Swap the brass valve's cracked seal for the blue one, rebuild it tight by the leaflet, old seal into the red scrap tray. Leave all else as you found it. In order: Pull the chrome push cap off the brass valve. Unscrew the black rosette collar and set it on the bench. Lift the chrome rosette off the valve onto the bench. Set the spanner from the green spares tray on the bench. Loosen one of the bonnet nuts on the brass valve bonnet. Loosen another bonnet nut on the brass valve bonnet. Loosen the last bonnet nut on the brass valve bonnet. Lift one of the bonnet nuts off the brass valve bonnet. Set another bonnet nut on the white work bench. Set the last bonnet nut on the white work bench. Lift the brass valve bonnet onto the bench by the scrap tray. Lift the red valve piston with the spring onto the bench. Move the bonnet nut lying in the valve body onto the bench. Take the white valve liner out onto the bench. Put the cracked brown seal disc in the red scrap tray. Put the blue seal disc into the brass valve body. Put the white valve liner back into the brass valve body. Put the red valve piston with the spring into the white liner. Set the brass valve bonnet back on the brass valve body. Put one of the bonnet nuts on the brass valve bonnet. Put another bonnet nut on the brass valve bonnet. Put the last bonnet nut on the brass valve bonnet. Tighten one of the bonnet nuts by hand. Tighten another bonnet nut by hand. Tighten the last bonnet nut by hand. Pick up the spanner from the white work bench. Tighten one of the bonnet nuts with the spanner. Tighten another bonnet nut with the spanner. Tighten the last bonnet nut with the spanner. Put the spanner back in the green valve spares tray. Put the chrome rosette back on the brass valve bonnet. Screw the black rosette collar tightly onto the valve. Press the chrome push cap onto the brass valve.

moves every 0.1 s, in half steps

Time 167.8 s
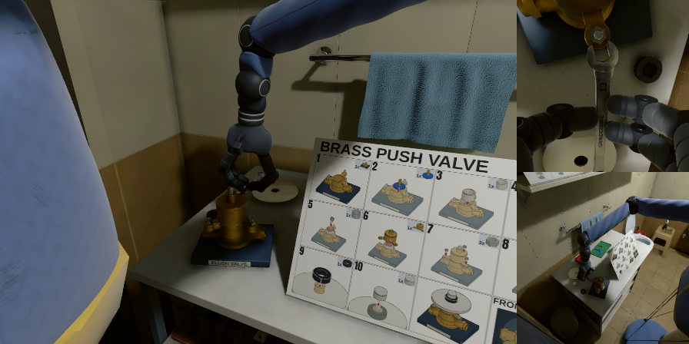C525 R487597439489599507409487539006t500484658i515513661m485513661e572477363

R497498495
hold
R497498495
R497498495
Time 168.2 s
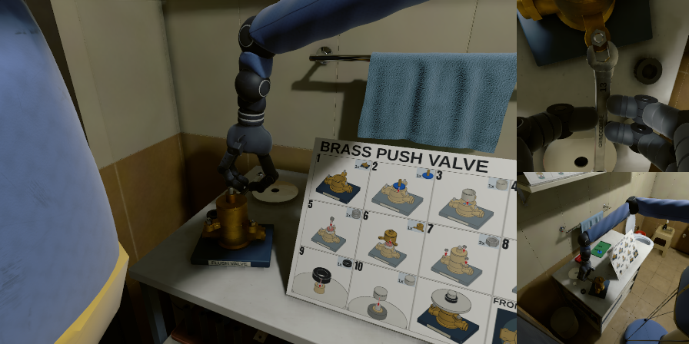C525 R487597438489599507409487539006t500484658i515513661m485513661e572477362

R497498495
hold
R497496495
hold
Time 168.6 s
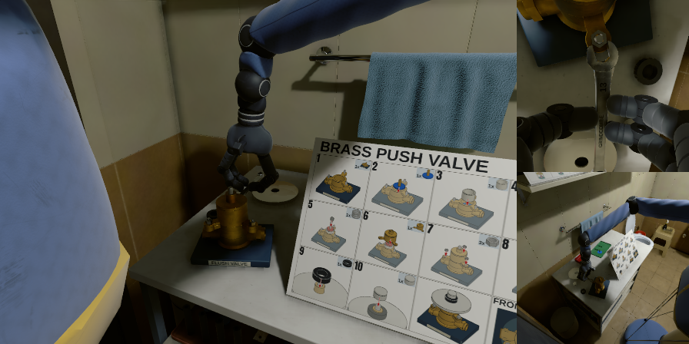C525 R487597438489599507409487539006t500484658i515513661m485513661e572477362

hold
hold
R505498497500512500500e505498497
R512498497500524500500
R510498498500520500500
